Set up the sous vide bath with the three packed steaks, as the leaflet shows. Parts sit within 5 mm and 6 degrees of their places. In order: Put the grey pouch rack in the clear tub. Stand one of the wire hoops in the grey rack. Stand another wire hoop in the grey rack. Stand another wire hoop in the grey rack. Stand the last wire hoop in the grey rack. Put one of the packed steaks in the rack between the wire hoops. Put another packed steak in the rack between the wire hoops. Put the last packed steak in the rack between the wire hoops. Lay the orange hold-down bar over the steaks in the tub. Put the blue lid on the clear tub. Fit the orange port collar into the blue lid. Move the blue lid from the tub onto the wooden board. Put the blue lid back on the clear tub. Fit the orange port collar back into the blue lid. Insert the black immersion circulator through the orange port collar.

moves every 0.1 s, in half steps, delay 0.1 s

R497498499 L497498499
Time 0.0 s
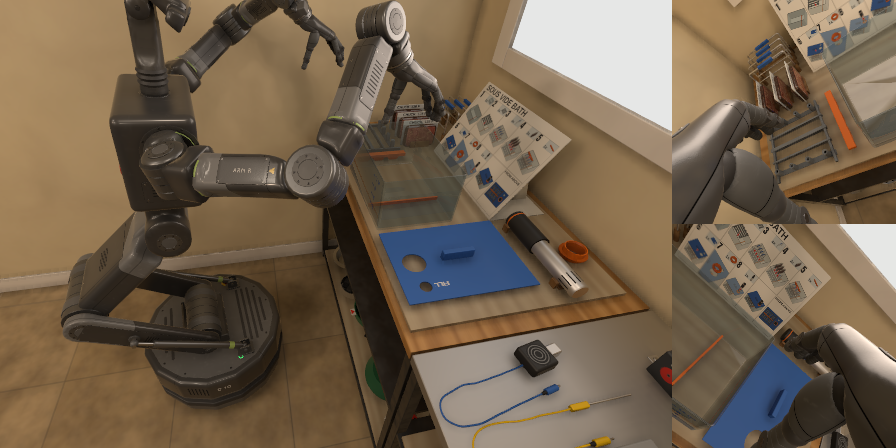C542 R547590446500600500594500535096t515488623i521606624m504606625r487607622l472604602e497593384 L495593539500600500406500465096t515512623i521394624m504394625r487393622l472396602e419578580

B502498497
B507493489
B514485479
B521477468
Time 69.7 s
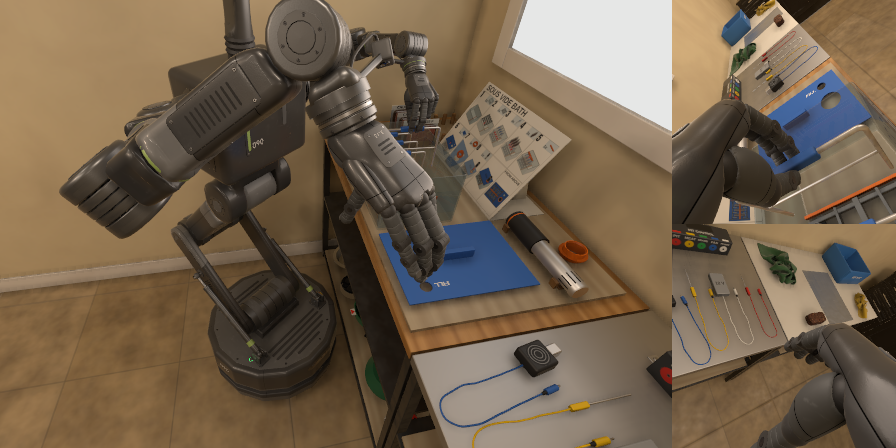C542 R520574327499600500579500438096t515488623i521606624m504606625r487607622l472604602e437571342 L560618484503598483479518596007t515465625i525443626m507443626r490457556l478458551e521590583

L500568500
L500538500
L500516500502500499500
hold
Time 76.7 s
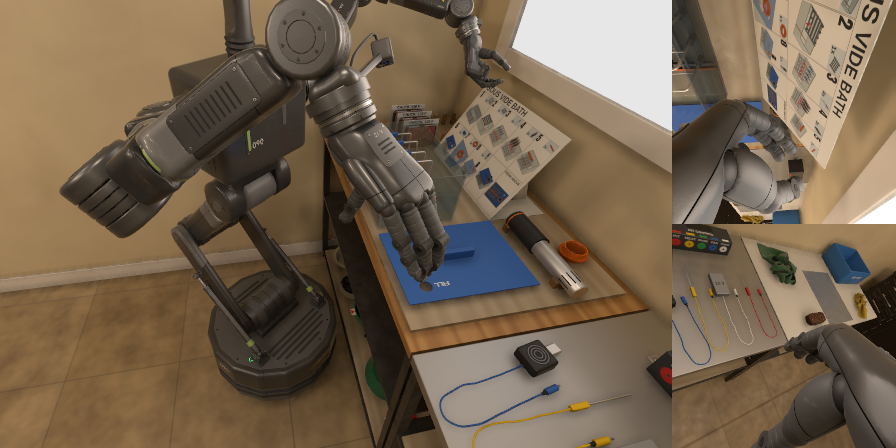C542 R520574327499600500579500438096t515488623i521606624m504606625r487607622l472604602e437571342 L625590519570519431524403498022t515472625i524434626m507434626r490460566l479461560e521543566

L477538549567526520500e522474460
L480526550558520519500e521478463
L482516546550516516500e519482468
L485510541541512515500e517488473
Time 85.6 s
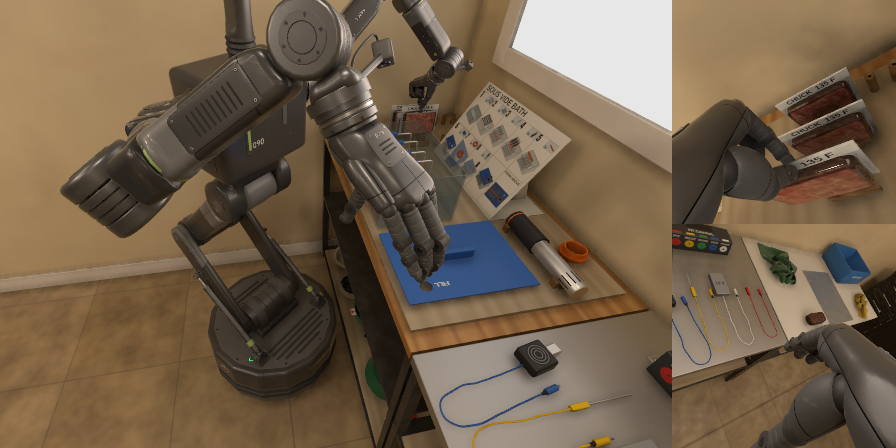C542 R520574327499600500578501438096t515488623i521606624m504606625r487607622l472604602e436571342 L584634570498600507540507409000t514458624i517448625m506455563r490458556l478458551e536536546

L436416440e423488549
L437416437503500501500e432500550
L438418430e445502540
L439422426e456492514
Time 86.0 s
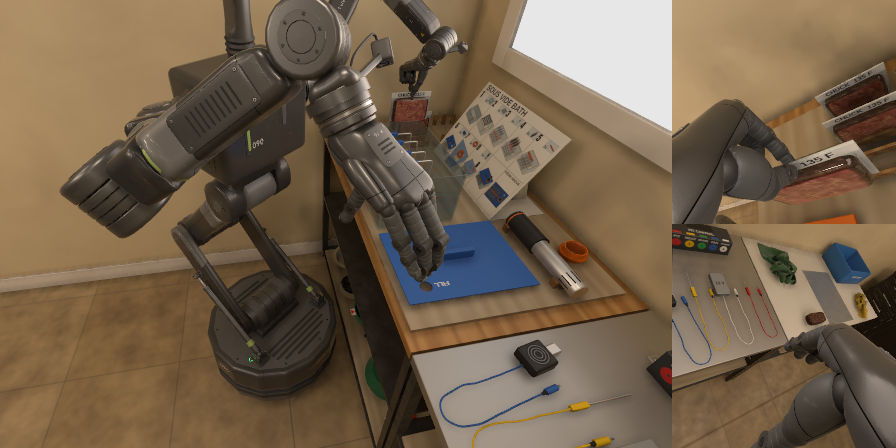C542 R520574327499600500579500438096t515488623i521606624m504606625r487607622l472604602e437571342 L571618558497600508540508409000t514458624i517448625m506455563r490458556l478458551e520532555

L439428417501498502500e472492505
L443438411e487490495
L450454400e505484476
L455476393501500502500e530490468
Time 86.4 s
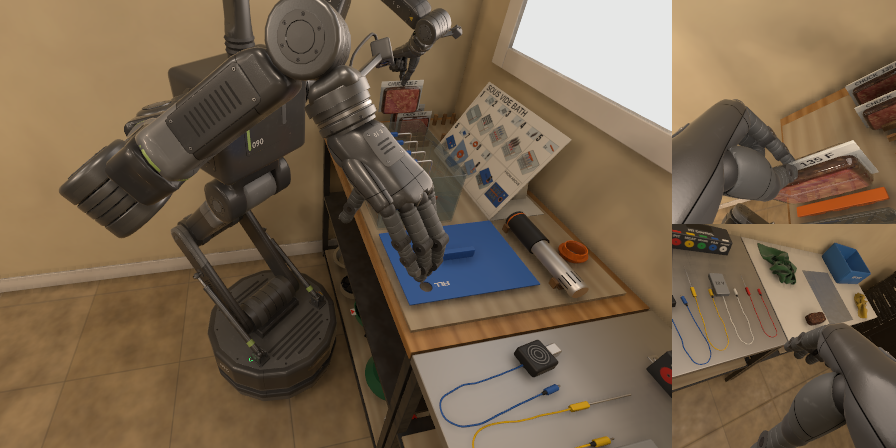C542 R520574327499600500578500438096t515488623i521606624m504606625r487607622l472604602e437571342 L559604542497600509540509409000t514458624i517448625m506455563r490458556l478458551e513530557

L470510398e556500464
L487544412499500503500
L496556439
L500552468499498503500
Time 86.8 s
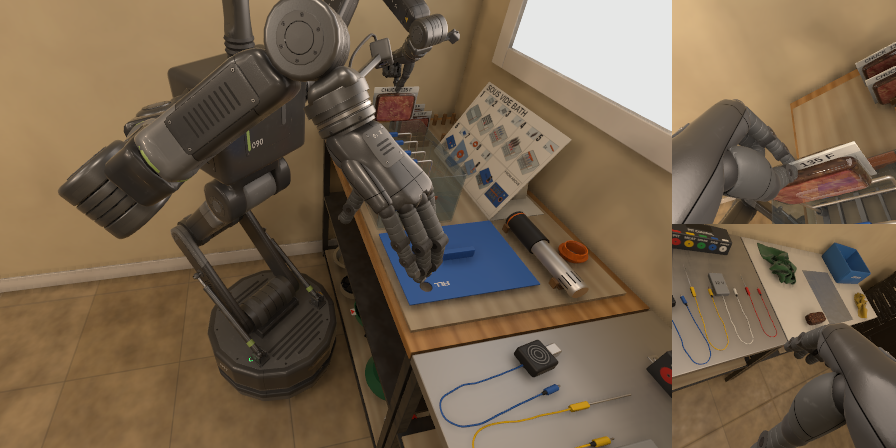C542 R520574327499600500578500438096t515488623i521606624m504606625r487607622l472604602e437571342 L553605523497599510540511409000t514458624i517448625m506455563r490458556l478458551e521528549

L499532487
L498514496t509464479i508533479
hold
hold
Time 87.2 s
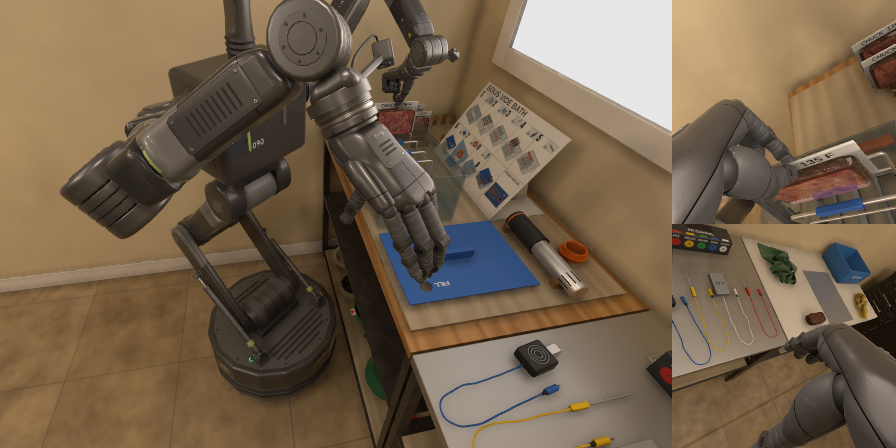C542 R520574327499600500579500438096t515488623i521606624m504606625r487607622l472604602e437571342 L553613519496599510541511409000t514458624i517448625m506455563r490458556l478458551e528530545

hold
hold
hold
L500498500
